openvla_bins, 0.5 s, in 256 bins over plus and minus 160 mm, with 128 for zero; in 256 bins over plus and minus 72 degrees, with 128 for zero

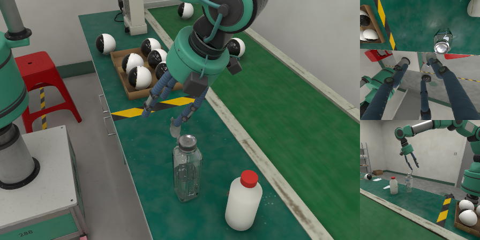R -36 -24 657, -40 52 76, 77 64 -3, 70. Camera 689, 1 -75 -66

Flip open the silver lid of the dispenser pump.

124 127 130 128 128 128 140
